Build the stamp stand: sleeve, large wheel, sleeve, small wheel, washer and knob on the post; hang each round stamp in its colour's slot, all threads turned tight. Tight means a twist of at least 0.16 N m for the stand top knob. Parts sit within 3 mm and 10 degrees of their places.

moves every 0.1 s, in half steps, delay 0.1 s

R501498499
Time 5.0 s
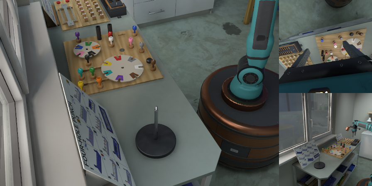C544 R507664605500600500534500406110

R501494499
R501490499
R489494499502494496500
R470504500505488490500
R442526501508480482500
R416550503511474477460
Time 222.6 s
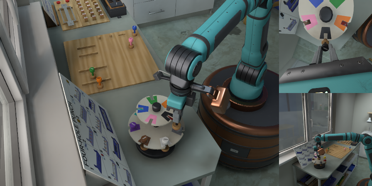C544 R527688411500600500543500590022

R467504535
R470504532
R479504522
R489504512
hold
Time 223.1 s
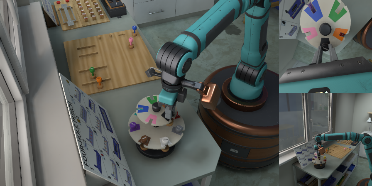C544 R521690417500600500543500590022

hold
hold
hold
R503496503500500500515
hold
hold
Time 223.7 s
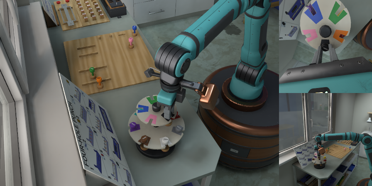C544 R521690417500600500543500590030

hold
R500494503
R500488503
R500472506
R500448508
R494434532
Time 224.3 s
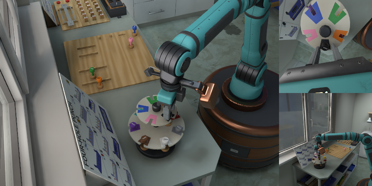C544 R521689417500600500543500590036

R486434572
R477452612
R471472647
R467490664
R467502672
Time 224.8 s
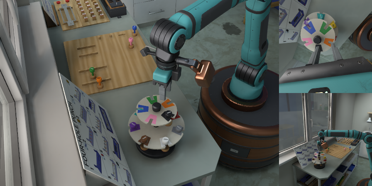C544 R517678432500600500543500590036

R466512674
R467518675
R465524677
R467528675
R466530674
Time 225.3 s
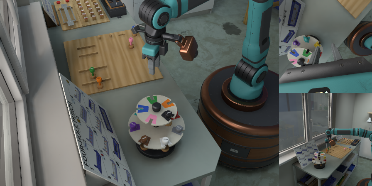C544 R509681468500600500543500590036

R466532674
R466534674
R466536674
R464538672
R464538672
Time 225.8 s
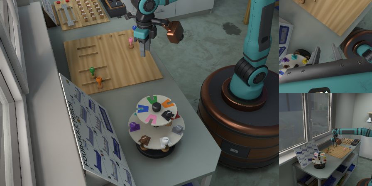C544 R501688504500600499543500590036

R467540672
R466542671
R467546670
R466548671
R466550668
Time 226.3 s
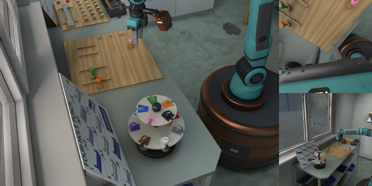C544 R493697539500600499543501590036

R466552668
R468554658
R473558643
R479556611
R486554572
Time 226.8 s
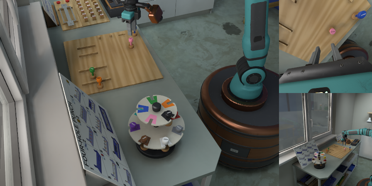C544 R486708572500600499543501590036

R492544536
R498528515
R501516504
R501506501
hold
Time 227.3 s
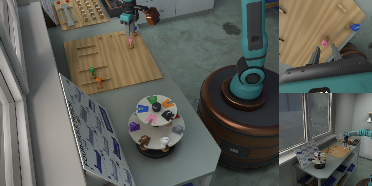C544 R484717582500600500543500590036

hold
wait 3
R503496494
hold
hold
hold
